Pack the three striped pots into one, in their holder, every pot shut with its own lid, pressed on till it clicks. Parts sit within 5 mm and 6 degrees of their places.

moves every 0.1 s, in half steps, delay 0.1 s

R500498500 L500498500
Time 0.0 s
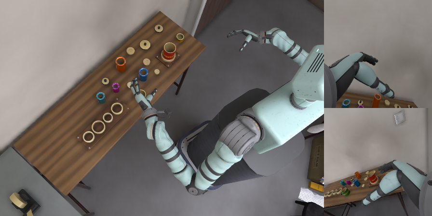C570 R617790444422537449447506585080t513490603i518589604m503590605e723785404 L504764368519528594588537471080t513510603i518411604m503411605e560789269

B502502504
B506509514
L498498499 B510518528
B515526541
B520533552
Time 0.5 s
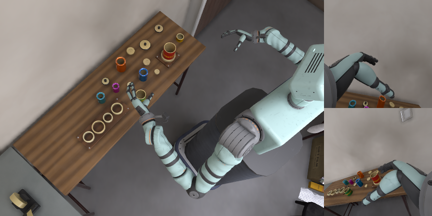C570 R602790442426536443441506580080t513490603i518589604m503590605e709785411 L495763357511528595590538478080t513510603i518411604m503411605e558789263

B523539561
B525544567
B526546571
R503496497 B526547573
B525546571
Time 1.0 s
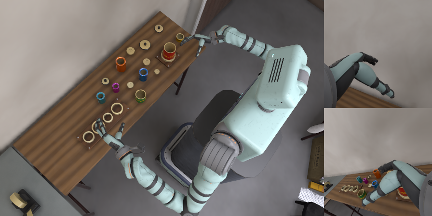C570 R547791425444536426422506562080t513490603i518589604m503590605e660785423 L465765316487529595593537502080t513510603i518411604m503411605e552789241

B524543566
B522538559
B519531550
B514524538
B509516525
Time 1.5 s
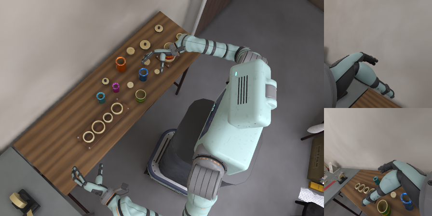C570 R507790401461537416411506545080t513490603i518589604m503590605e619785423 L451765277467528590590537522080t513510603i518411604m503411605e552789222

B504507512
hold
hold
hold
hold
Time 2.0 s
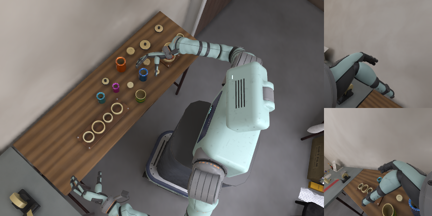C570 R506790399462536415410506543080t513490603i518589604m503590605e615785422 L452764274465528589590538523080t513510603i518411604m503411605e552789221

hold
hold
hold
hold
hold
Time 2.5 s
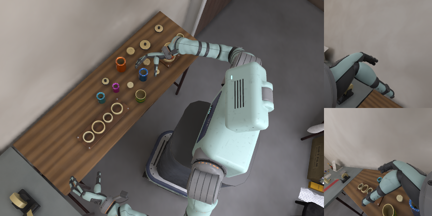C570 R505790399462537415410506543080t513490603i518589604m503590605e615785422 L451764273465528589590537523080t513510603i518411604m503411605e552789221

hold
Rm500497500
Ri498500500m500480498
Ri496500500m501457483
Ri495500500m502452463
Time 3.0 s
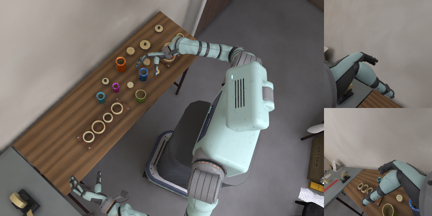C570 R505790399462536415410506543076t513490603i516589604m504569602e615785422 L451764273465528589590537523080t513510603i518411604m503411605e552789221

Rm501469463
Rm501488476
hold
Rm500499495
Rt500501501i500498501
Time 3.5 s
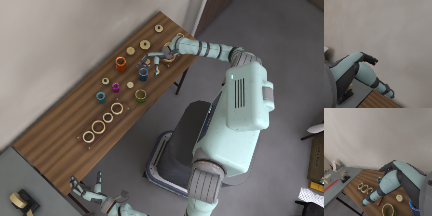C570 R505790399462536415410506543060t513490603i513587604m505537566e615785422 L451764273465528589590537523080t513510603i518411604m503411605e552789221

R496504499502504494500t500507501i500493501
R493512495507510488500t500511501i500488501
R488522493511514483500t500512501i500488500
R482528496512520479500i500490500
R478534496513522477500t500507499i500490499
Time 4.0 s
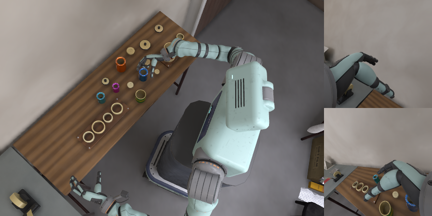C570 R502796398459547422416514553040t513502606i513573605m505537563e613786422 L451764273465528589590537523080t513510603i518411604m503411605e552789221

R473536498515524478500t500504498i500489500
R467540503517526478500t500508499i500488500
R464546506516528480500t500510500i500495500
R455554511515528484500t500511500i500495500
R449560517516530487500t500511500i500497500
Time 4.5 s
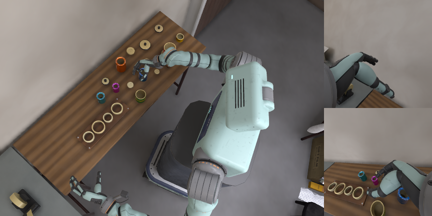C570 R492809400452565441435519574023t513513605i513561605m505537563e601794412 L451764273465528589590537523080t513510603i518411604m503411605e552789221

R443566521515530493500t500505499i501491498m500500499
R436568527515528499500t500499500i500499500
R434568533513526505500t500502500i499500500
R435568537512526509500t501511498i501491498m500500499
R437568538512526509500t500501500i500501500m500500501e436496472
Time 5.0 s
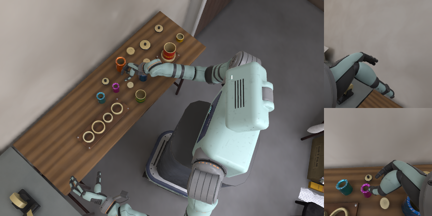C570 R474829408440571463457510590013t513520604i513556605m505537562e585798399 L451764273465528589590537523080t513510603i518411604m503411605e552789221

R437566536512524509500t500502500i500498500m500500501e429486490
R448554530510518508500t499497501i499506501e435482497
R461538524509514505500e446484490
R480520514505508504500e466490487
R496506505e488496493
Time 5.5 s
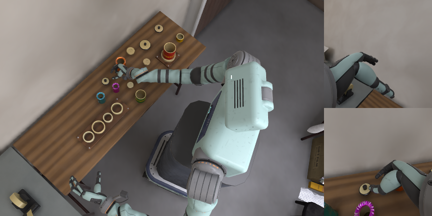C570 R460842416431569479471500596013t513521604i513557605m505537563e569794396 L451765273465528589590537523080t513510603i518411604m503411605e552789221

Re496498499
R504498501500502500500
hold
hold
hold
hold
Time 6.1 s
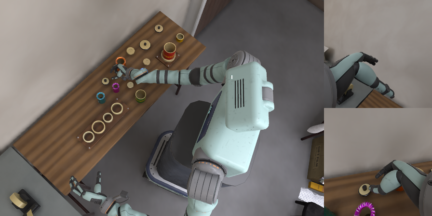C570 R460842416431569479472500596014t513521604i513558605m505537563e569794396 L451764273465528589590537523080t513510603i518411604m503411605e552789221

hold
R504494501
hold
hold
R489506496
R473516492
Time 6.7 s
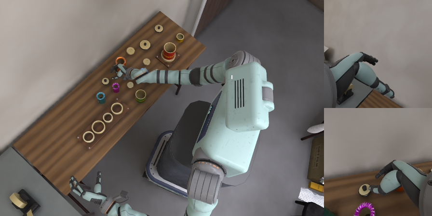C570 R459843416431569479471500596014t513521604i513558605m505537563e568794395 L451764273465528589590537523080t513510603i518411604m503411605e552789221

R464522489
R463526486
R476526491
R489524496
R496522499
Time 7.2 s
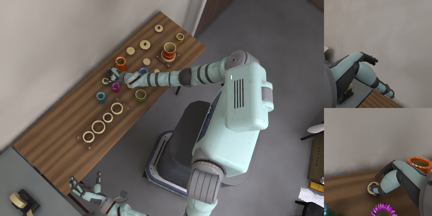C570 R451850413431569479471500596014t513521604i513558605m505537563e553787391 L451765273465528589590537523080t513510603i518411604m503411605e552789221

R502518501
R504510501
R502502501
hold
hold
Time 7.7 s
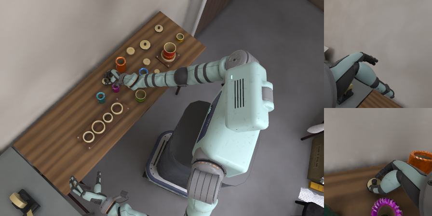C570 R451854413431569479471500596014t513521604i513558605m505537563e549783390 L451764273465528589590537523080t513510603i518411604m503411605e552789221

hold
Rt500506500i500496500
hold
Ri500496500
Rt500505500i500496500
R502498501t500504500i500496500
Rt500504500i500496500
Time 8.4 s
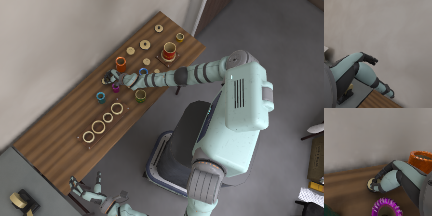C570 R451854413431569479472500596005t513527605i513553605m505537563e548783390 L451764273465528589590537523080t513510603i518411604m503411605e552789221

Rt500502499i500498499
Rt500505498i501495498m500500498
Rt501509497i502491497m500500497
R502496501
R502482501m500500497
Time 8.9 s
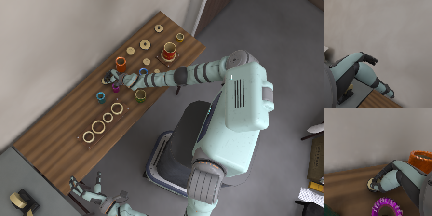C570 R451854413431569479471500596003t513528604i514552605m505537561e548783390 L451764273465528589590537523080t513510603i518411604m503411605e552789221

R504460501m500500497
R507436505502502501500
R509416504499504502500m500500497e552534509
R513406505499506502500e544526512
R514398507500508500500e535514520
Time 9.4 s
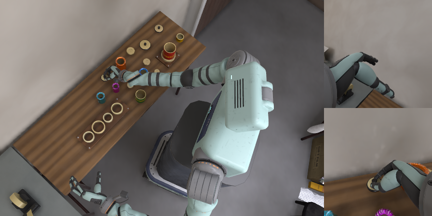C570 R452838413430569481474500597003t513529604i514551605m505537557e562792392 L451764273465528589590537523080t513510603i518411604m503411605e552789221

R522398515500510500500m500500498e530506535
R537406522500512500500e533506536
R552422532499512502500e541512522
R570444548499512502500m500501498e553516513
R581466556502514501500e561518514
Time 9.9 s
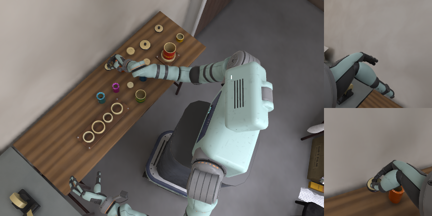C570 R460816418429569487482500598003t513529604i514551605m505537554e570794398 L451765273465528589590537523080t513510603i518411604m503411605e552789221

R585484558502512501500e567516515
R586496560500512500500e571512516
R588498561500512500500
R588500561500512500500
R587498558500512500500
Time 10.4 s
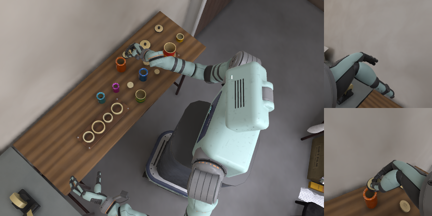C570 R486812436428569496494500600003t513529604i514551605m505538553e592798402 L451764273465528589590537523080t513510603i518411604m503411605e552789221

R587498558500510500500e572496519
R587498558500510500500e573490521
R586498560500512500500e570488513
R586498560502512501500e569484511
R585498558500510500500e569482511
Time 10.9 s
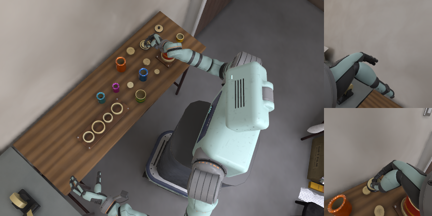C570 R510812452428569503504500600003t513529604i514551605m505538553e612795407 L451764273465528589590537523080t513510603i518411604m503411605e552789221

R586498556500510500500e565480509
R585498558500512500500e563478509
R585498558500512500500e561474508
R585500558500510500500e559472507
R585498558500510500500e555470506
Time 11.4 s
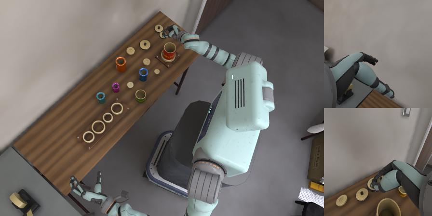C570 R531812467428569509513500599003t513529604i514551605m505538553e627790409 L451764273465528589590537523080t513510603i518411604m503411605e552789221

R585502558500512500500e550470504
R584508555501512498500e545472500
R577526550501512498500e533482493
R567550544502514501500t502509497e514498486
R549572533502514501500e493518478
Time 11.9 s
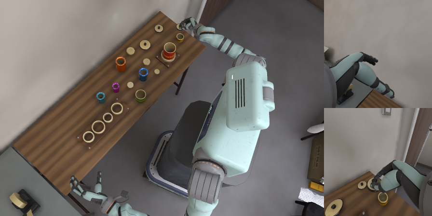C570 R556817484430569518525500597003t513529604i514551605m505538553e640782409 L451764273465528589590537523080t513510603i518411604m503411605e552789221

R529586519500512500500
R514582509500510500500
R507564505501508498500
R504540501
R500516500
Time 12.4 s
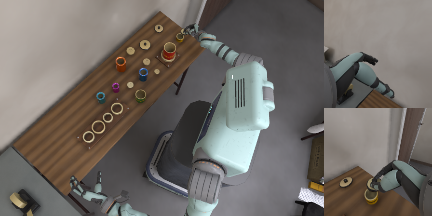C570 R563837489432569524533500594003t514529604i514552605m505538553e633790403 L451764274465528589590537523080t513510603i518411604m503411605e552789221

R500502500500502500500
hold
hold
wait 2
R498496499
R496498499
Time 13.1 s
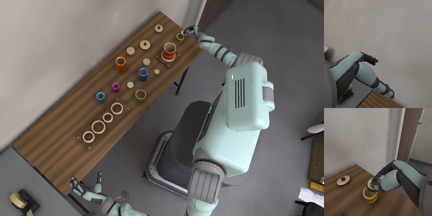C570 R563838489432569525534500594003t514529604i514552605m505538553e632790403 L451764273465528589590537523080t513510603i518411604m503411605e552789221

hold
hold
hold
R484512498501500498500
R471526498501500496500
R479530499
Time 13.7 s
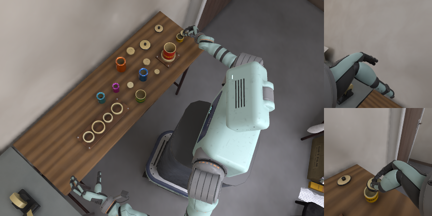C570 R560841488432569525534499594003t514529604i514552605m505538553e628793402 L452764273465528589590537523080t513510603i518411604m503411605e552789221

R492530499
R496524500
R498520499
R497516501
R496518500t498506498i500491497
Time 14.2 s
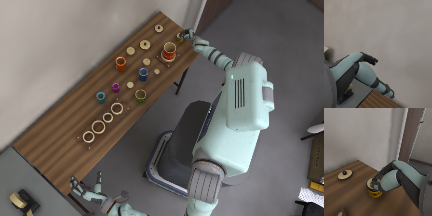C570 R558847488433569526534498594002t516530603i514553605m505538553e623795401 L451764273465528589590537523080t513510603i518411604m503411605e552789221

R496518500499500497500
R497512503
hold
hold
R500504500t499506498i501494498
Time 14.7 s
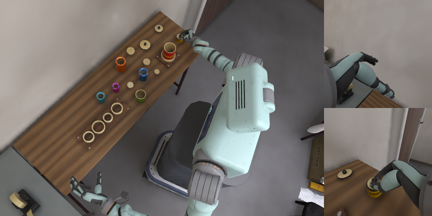C570 R558848488433570526534498594003t515529604i513552605m505538553e622795401 L451764273465528589590537523080t513510603i518411604m503411605e552789221

R498496499496500499500t499502500i500498500e512492509
R498492499495500492500t500499500i500501500
R499492502492500482500t500498500i500501500
R497492501488500474500t500498500i500502500
R495492502489500468500t500497500i500502500
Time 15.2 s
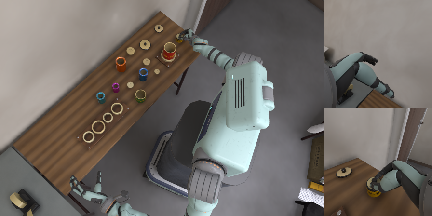C570 R558848489440577523534499594006t514527604i513553605m505538553e624793406 L451764274465528589590537523080t513510603i518411604m503411605e552789221

R493492502487500465500i500502500
R492492504485500465500t500496500m500500502
R494494504485500465500t499497500i500502500m500500505
R495496502485500465500t499497500
R495496502487500465500m500499506
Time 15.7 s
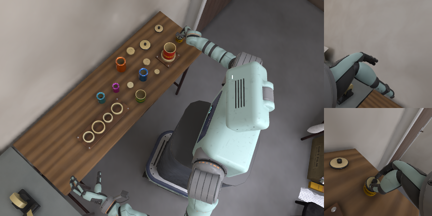C570 R557847489469594512534500594011t514523604i513556605m505538556e616791413 L451764274465528589590537523080t513510603i518411604m503411605e552789221

R495498502487500465500
R495498502487500465500t499499500m500499503e452492527
R495498502488500470500m500500503
R497498503493500480500m500500502
R498498499
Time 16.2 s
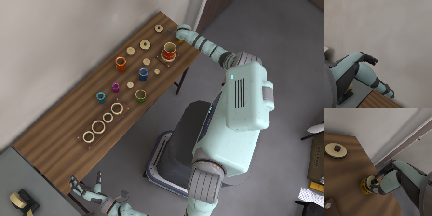C570 R556847489498600500534500594013t513521604i513557605m505537561e604790418 L451764274465528589590537523080t513510603i518411604m503411605e552789221

hold
hold
hold
hold
hold
